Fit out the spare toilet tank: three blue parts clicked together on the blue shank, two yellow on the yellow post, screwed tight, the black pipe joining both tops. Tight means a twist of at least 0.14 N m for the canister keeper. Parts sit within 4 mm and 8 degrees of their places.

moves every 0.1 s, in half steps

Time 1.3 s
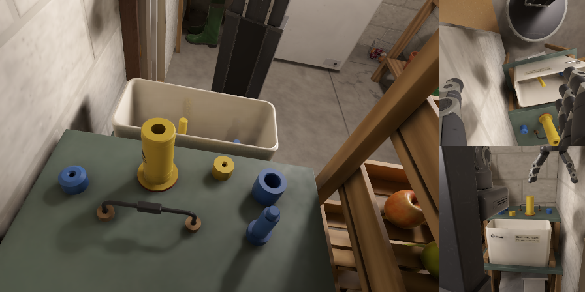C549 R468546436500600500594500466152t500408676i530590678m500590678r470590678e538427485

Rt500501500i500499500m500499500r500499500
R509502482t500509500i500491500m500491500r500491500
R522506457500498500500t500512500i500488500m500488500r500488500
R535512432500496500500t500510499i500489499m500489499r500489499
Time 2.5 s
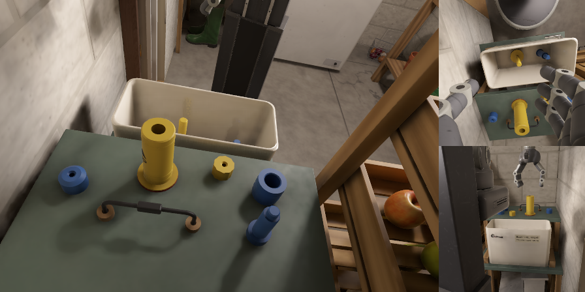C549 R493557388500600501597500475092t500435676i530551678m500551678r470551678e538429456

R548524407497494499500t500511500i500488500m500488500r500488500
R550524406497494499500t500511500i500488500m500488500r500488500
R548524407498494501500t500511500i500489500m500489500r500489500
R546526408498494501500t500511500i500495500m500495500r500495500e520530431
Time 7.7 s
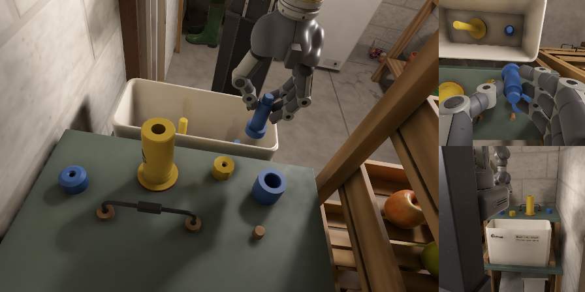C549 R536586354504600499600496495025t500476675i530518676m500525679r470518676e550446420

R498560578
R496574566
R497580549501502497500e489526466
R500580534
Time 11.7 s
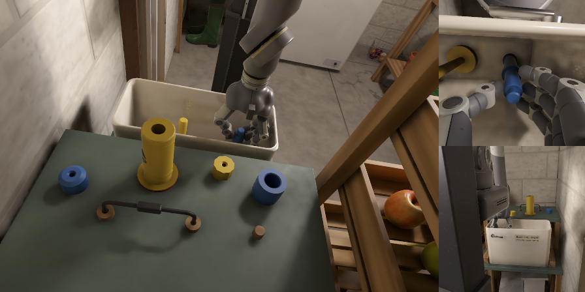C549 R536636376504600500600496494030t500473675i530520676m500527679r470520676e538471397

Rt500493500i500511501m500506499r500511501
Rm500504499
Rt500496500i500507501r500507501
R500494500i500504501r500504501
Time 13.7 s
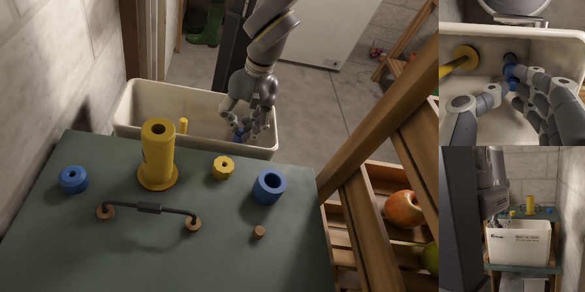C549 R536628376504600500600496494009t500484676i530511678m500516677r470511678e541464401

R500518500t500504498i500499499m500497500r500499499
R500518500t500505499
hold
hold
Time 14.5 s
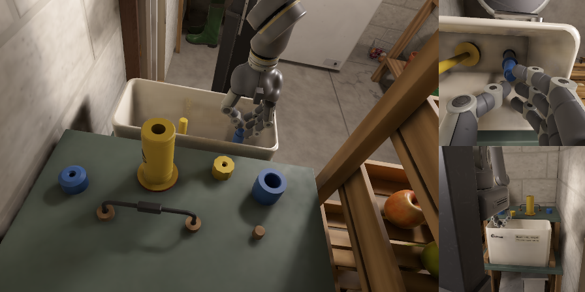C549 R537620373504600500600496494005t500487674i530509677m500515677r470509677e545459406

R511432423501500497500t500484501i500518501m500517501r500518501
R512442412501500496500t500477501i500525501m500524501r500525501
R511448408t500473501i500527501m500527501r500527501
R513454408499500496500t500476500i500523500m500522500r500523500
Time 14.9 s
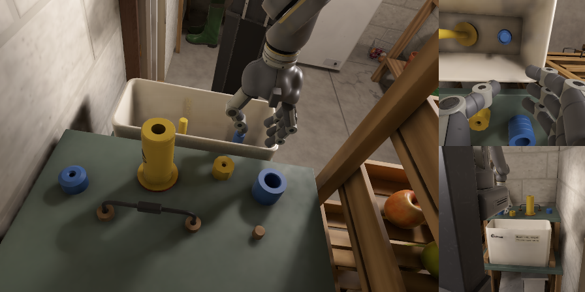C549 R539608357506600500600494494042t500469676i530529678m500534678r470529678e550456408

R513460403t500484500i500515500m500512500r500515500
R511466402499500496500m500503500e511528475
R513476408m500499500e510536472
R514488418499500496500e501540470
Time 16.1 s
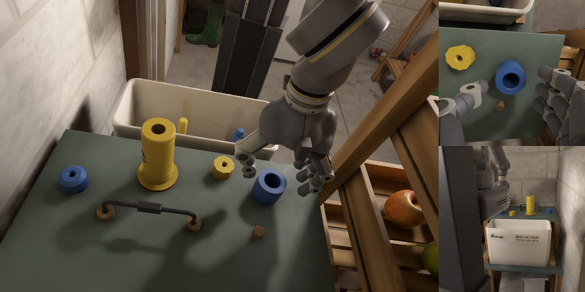C549 R544601323511599499599489494076t500449676i530548678m500549678r470548678e551469398

R499522503
R498530501
R500532500t500504500i500496500m500496500r500496500
R502526499t500512500i500488500m500488500r500488500
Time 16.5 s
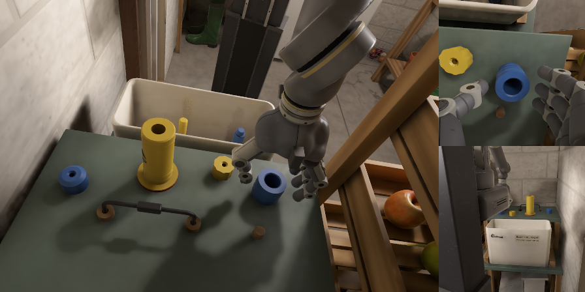C549 R544607323511599500599489494075t500450676i530548678m500548678r470548678e551473396

R500520500t500512500i500488500m500488500r500488500
R498512501t500512500i500488500m500488500r500488500
R500506500t500511500i500494500m500490500r500494500
Rt500499500i500494500m500501500r500494500
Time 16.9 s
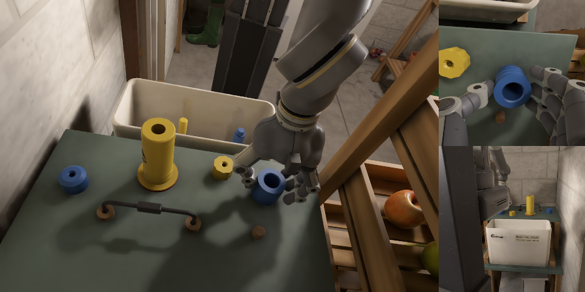C549 R544610323511599499599489494053t500462676i530534678m500537679r470534678e550474395

Rt500502499i500499499m500498499r500499499
Rt500505499i500498499m500495499r500498499
Rt500509498i500498499m500493499r500498499
R499498504
R495484518t500508499i500497500m500492499r500497500
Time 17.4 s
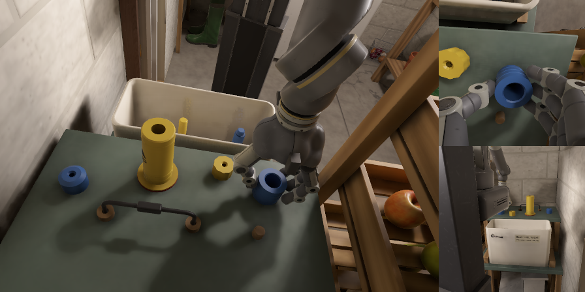C549 R544610324511599499599489494052t500463676i530530677m500539678r470530677e550474395

R491470537t500508499m500491499
R486466561499500498500i500498500m500490499r500498500
R482472581t500508498i500498499m500489498r500498499
R480478590m500488498e489444543
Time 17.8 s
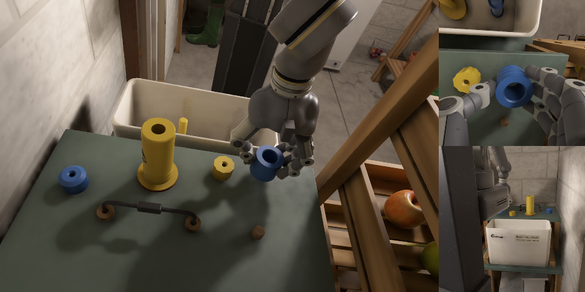C549 R542605334511599499599489494052t500464676i530528677m500539679r470528677e548463403

R481484592e491450543
R482494594501500497500e483458539
R483506591
R486518580
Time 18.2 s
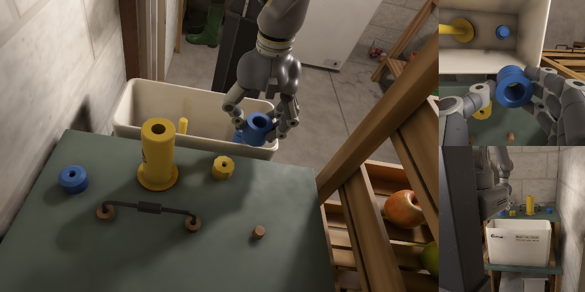C549 R538602355513599498599487494052t500464676i530527677m500539679r470527677e544453412

R490530568502500499500
R496534547
R498532528501500497500
R500520513
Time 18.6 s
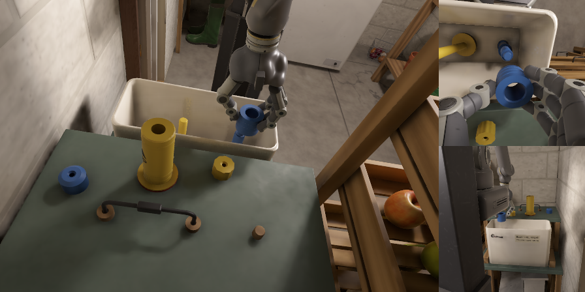C549 R536609367513599499599487494052t500464676i530527677m500539679r470527677e539453412

hold
R500498500
hold
R499500503
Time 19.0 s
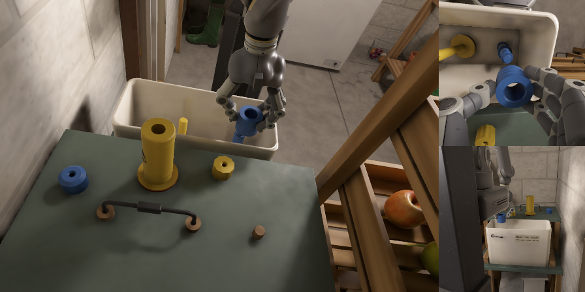C549 R536610369514599499599486494052t500464676i530527677m500539679r470527677e538453411

R498508513501500502500
R499516523m500487497r500499500
R501522529
R498524528499500503500
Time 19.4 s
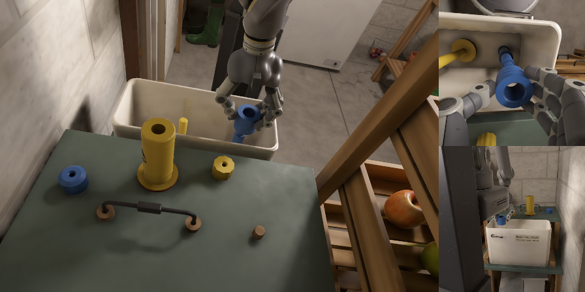C549 R536614373513599499599487494052t500464676i530527677m500539679r470527677e537454411

R500522521
R502518512
R499518504
R499518503
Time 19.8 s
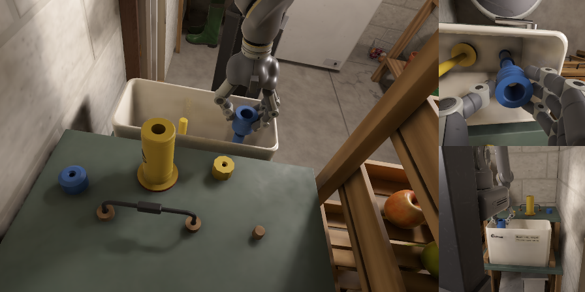C549 R536618376512599499599488494052t500464676i530527677m500539678r470527677e535456409

R500514500
R500510500
R500510500
R500514500
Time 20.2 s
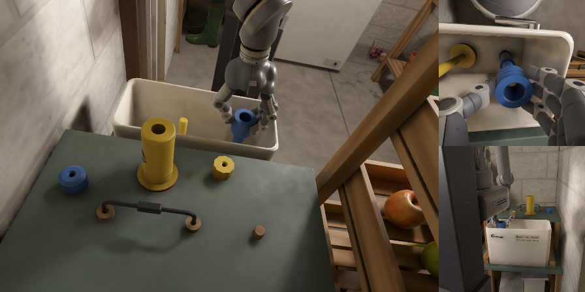C549 R536621376512599499599488494052t500464676i530527677m500539678r470527677e533458407

R500520500
R500526500
R500538500
R500550500
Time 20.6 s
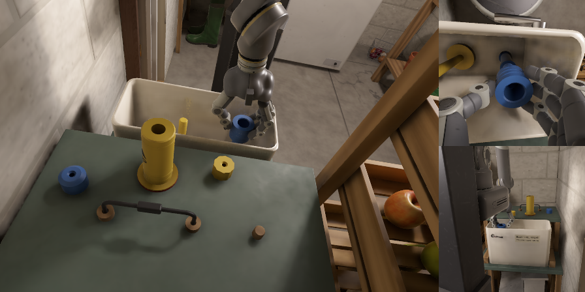C549 R536627376512599499599488494052t500464676i530527677m500539678r470527677e531464403

R500558500
R498558501
R501542502
R500522500
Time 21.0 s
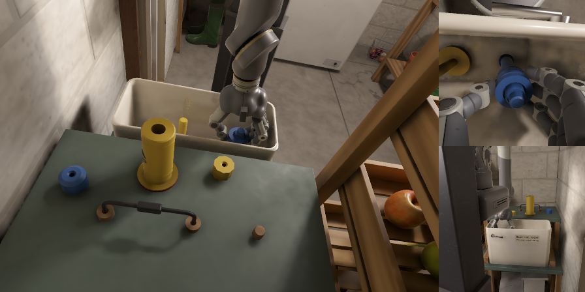C549 R536639376512599499599488494052t500464676i530527677m500539678r470527677e526474397

R500512500
R500508500t500506499m500491498
Rt500502500m500497500
Rt500499500i500501500m500501500r500501500
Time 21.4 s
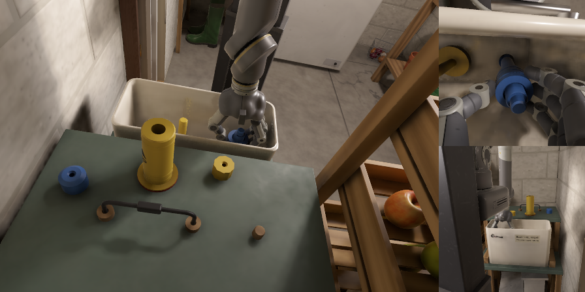C549 R536641376512599499599488494053t500464676i530527677m500540679r470527677e525475396

R500500500t500498500i500502500m500502500r500502500
Rt500496500i500504500m500503500r500504500
Rt500495500i500505500m500504500r500505500
Rt500491500i500514501m500508500r500514501
Rt500493500i500513501m500504500r500513501
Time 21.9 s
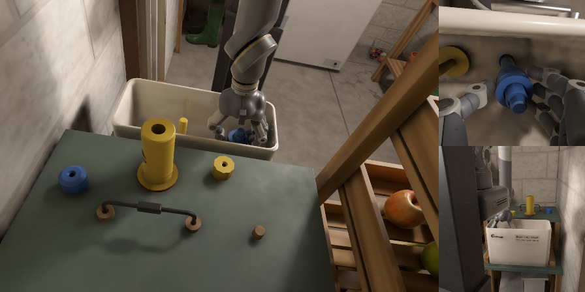C549 R536641376512599499599488494064t500458676i530534677m500545679r470534677e525476396

Ri500510501m500500499r500510501
hold
R500494500
R500468500i500501500m500499500r500501500
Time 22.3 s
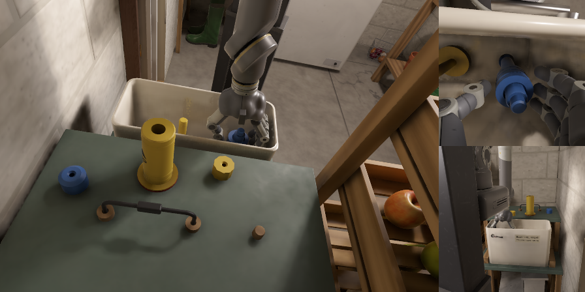C549 R536641376512599499599488494068t500454676i530543678m500545678r470544678e525475396

R500440500i500501500e534446527
R501414502e547426542
R500400500e549418556
R492396496501506502500t500503500i500498500m500499500r500498500e552422563
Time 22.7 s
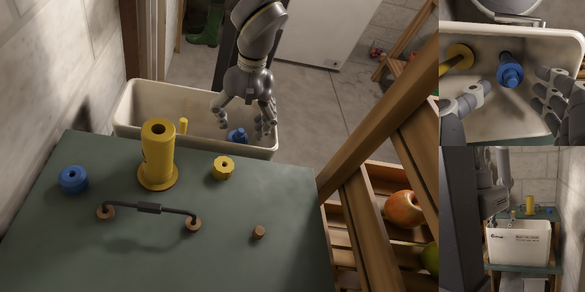C549 R536623376512599498599488494067t500454676i530544678m500545678r470544678e533460406

R485396492503512501500t500501500m500498500
R478398484503512501500t500503500
R467402477503512503500t500501500
R455410470501512504500
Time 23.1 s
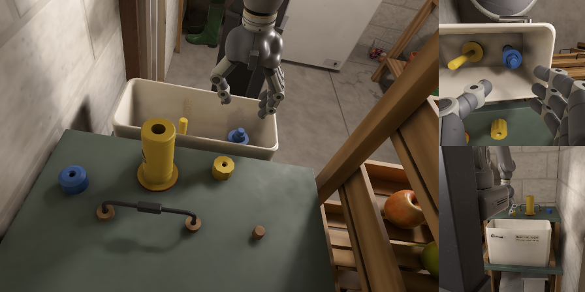C549 R532603373511599498598489486064t500456676i530542678m500543678r470543678e541446420

R444418463501512504500
R434428456503514501500
R427438450503514501500e496500501
R420450448501512504500
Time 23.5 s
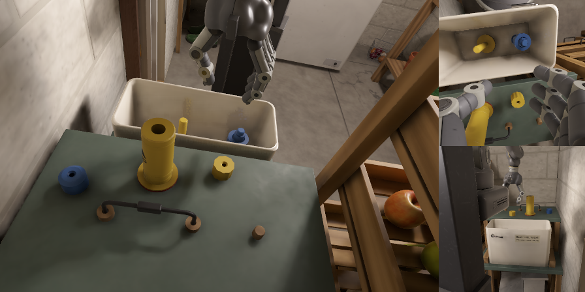C549 R517584363509600497596491475064t500456676i530542678m500543678r470542678e541442425

R419458444501512504500
R415466443501512502500
R412474442501512502500
R412482442501514502500
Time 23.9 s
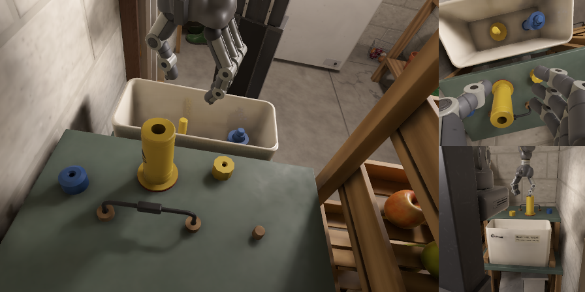C549 R498576351507600498594492467064t500456676i530542678m500543678r470542678e536447419

R414488441501514502500
R412492442501512504500e468548451
R412496440499512504500e466554452
R414504439499512503500e458560453
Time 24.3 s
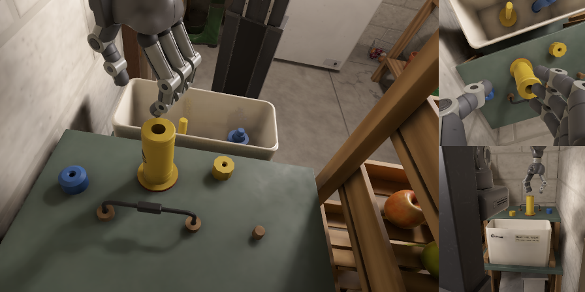C549 R479573337505600498590495457064t500456676i530542678m500543678r470542678e528458408

R412512442499512503500e452570454
R415528445499512503500
R423546449499512503500
R435566455499512503500
